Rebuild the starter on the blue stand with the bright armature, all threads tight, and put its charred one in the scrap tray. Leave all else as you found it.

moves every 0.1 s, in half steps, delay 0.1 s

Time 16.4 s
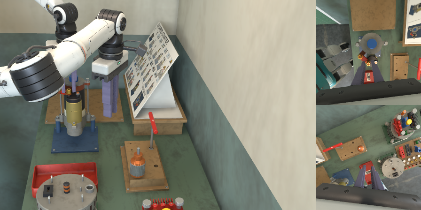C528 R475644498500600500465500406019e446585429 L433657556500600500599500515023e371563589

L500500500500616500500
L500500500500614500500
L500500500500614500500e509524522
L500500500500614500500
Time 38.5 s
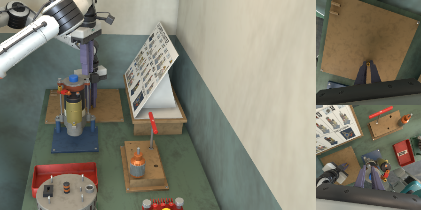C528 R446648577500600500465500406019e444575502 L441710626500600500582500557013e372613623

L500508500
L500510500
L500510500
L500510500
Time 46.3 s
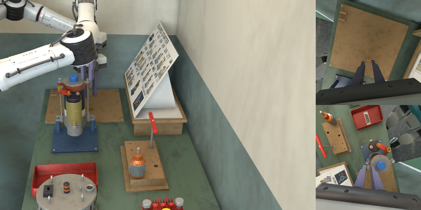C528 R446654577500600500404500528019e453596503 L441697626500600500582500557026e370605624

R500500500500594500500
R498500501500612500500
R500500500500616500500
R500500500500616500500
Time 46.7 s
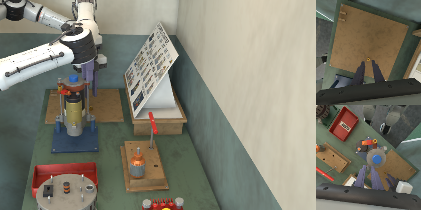C528 R446654577500600500444500583019e453595502 L441697626500600500582500557026e370605624

R500500500500614500500e497484497
R500500500500614500500
R500500500501616502500
R500502500501616502500
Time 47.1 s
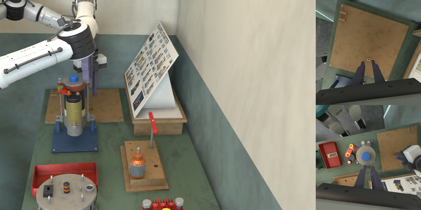C528 R446654577500600500527500596019e452592502 L441697626500600500582500557026e370605624

R500500500500614500500
R500498500499614498500e492478497
R500500500502616499500
R500500500502616499500
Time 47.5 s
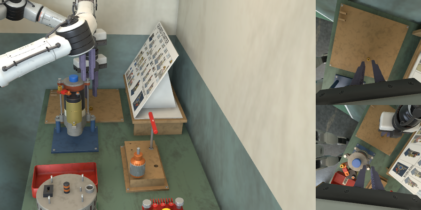C528 R446654577500600500591500541019e451589502 L441697626500600500582500557026e370605624

R500500500500616500500
R500498500500614500500
R500500500500614500500
R500500500500616500500e489478500
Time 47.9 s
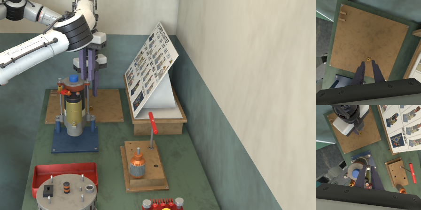C528 R446654577500600500590500456019e450586502 L441697626500600500582500557026e370605624

R500500500500616500500
R500500500500614500500
R500500500500614500500
R500500500500616500500
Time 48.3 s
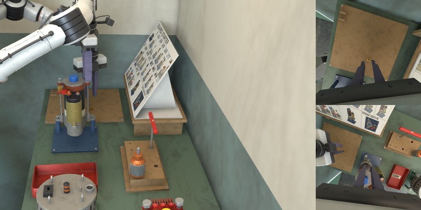C528 R446654577500600500524500403019e448582502 L441697626500600500582500557026e370605624

R500498500500616500500e484474502
R500500500500614500500
R500500500500604500481
R500500500500562500500
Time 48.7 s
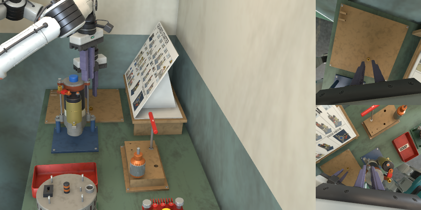C528 R446654577500600500442500418019e445577502 L441697626500600500582500557026e370605624

R500500500500520500500
hold
hold
hold
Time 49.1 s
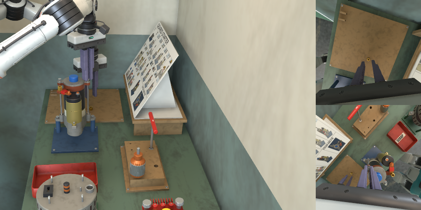C528 R446654577499600500428500430009e444575503 L441697626500600500582500557026e370605624

R500500500500490500500
R500500500500450500500
R500500500500410500500
R500500500500394500500
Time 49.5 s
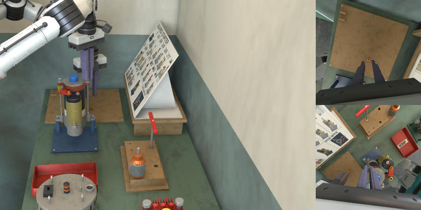C528 R446654577500600500449500414009e444576502 L441697626500600500582500557026e370605624

R500500500500392500500
R500500500500392500500
R500500500500390500500
R500500500500390500500
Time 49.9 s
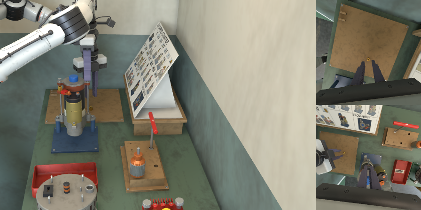C528 R446654577500600500528500404009e448581502 L441697626500600500582500557026e370605624

R500500500500392500500e507512497
R500500500500392500500
R500500500500390500500
R500500500500390500500
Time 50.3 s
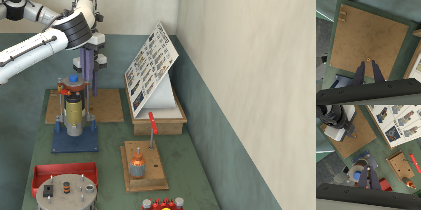C528 R446654577500600500590500456009e449585502 L441697626500600500582500557026e370605624

R500500500500392500500
R500500500500392500500
R500500500500390500500
R500500500500390500500
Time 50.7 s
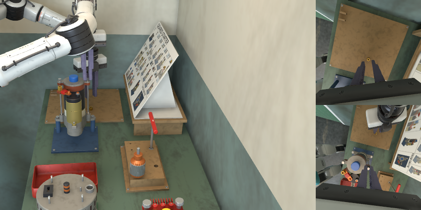C528 R446654577500600500593500536009e451589502 L441697626500600500582500557026e370605624

R500500500498392501500
R500500500498392501500e500506504
R500500500500390500500
R498500501500390500500
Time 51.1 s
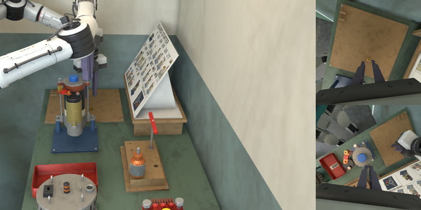C528 R446654577500600500537500593009e452591502 L441697626500600500582500557026e370605624

R500500500500392500500
R498500501500392500500
R500500500500392500500
R500500500500390500500
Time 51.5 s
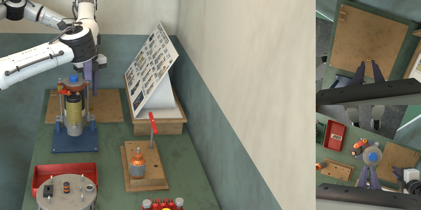C528 R446654577500600500457500590009e453594502 L441697626500600500582500557026e370605624

R500500500500390500500
R500500500500392500500
R500500500500402500500
R500500500500440500500
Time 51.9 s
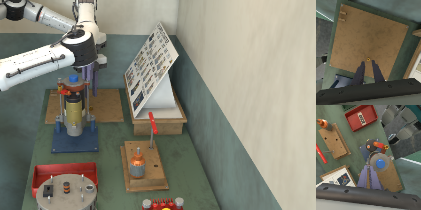C528 R446654577500600500405500530009e453597503 L441697626500600500582500557026e370605624

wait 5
R500502500
hold
hold
R500502500500500500510
hold
hold
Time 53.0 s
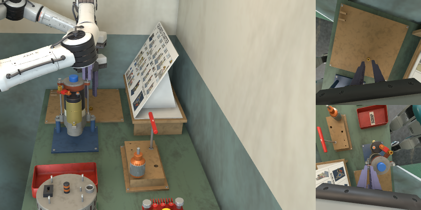C528 R446654577500600500401500514009e454598503 L441697626500600500582500557026e370605624

hold
hold
hold
R500500500500510500500
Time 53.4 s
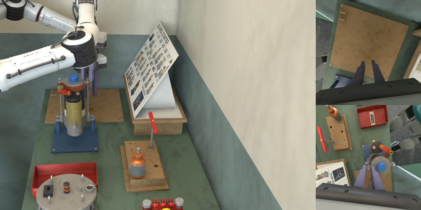C528 R446654577500600500401500514019e454598503 L441697626500600500582500557026e370605624

R500500500500552500500e497488499
R500498500500594500500
R500498500500612500500
R500500500500616500500
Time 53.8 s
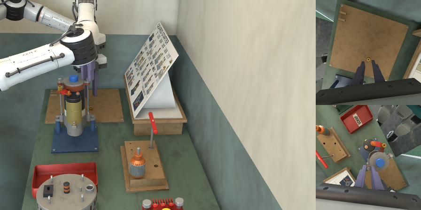C528 R446654577500600500419500558019e453596502 L441697626500600500582500557026e370605624

R500502500500616500500
R500500500500616500500
R500500500500616500500
R500500500500614500500e495482498
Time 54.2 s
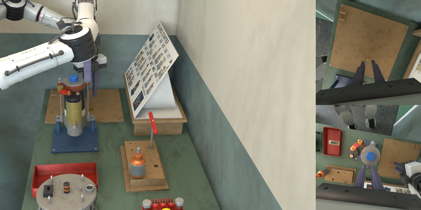C528 R446654577500600500493500600019e453594502 L441697626500600500582500557026e370605624

R500500500500614500500
R500500500500616500500
R500500500502616499500
R500500500502614499500
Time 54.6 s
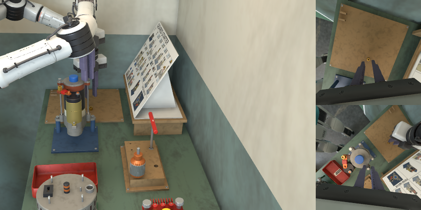C528 R446654577500600500572500570019e452591502 L441697626500600500582500557026e370605624

R500500500500614500500
R500500500500616500500e493480498
R498500501500616500500
R500500500500614500500
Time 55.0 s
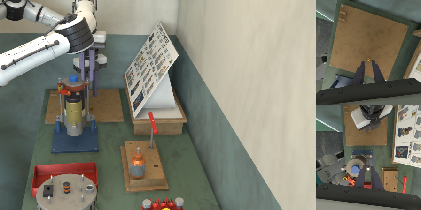C528 R446654577500600500599500490019e451588502 L441697626500600500582500557026e370605624

R500502500502614499500
R500500500502616499500
R500498500500616500500e489478500
R500500500500616500500
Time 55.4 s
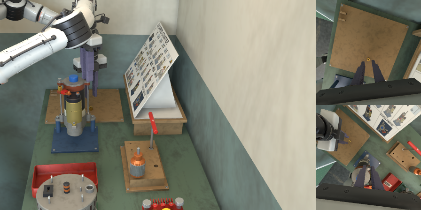C528 R446654577500600500556500417019e449584502 L441697626500600500582500557026e370605624

R500500500500614500500
R499500498500614500500
R500500500500616500500
R500500500500604500481e484478504
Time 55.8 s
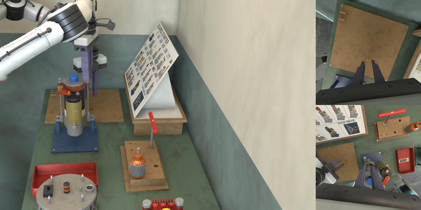C528 R446654577500600500473500404019e447580502 L441697626500600500582500557026e370605624

R501500502500562500500
R500500500
R500502500500502500500
hold
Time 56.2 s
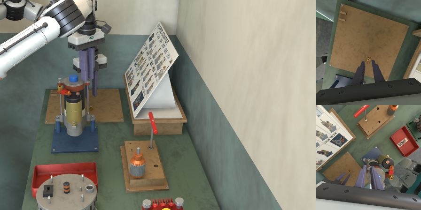C528 R446654577500600500439500421009e445577502 L441697626500600500582500557026e370605624

R500500500
R500500500500488500500
R500500500500446500500
R500500500500406500500
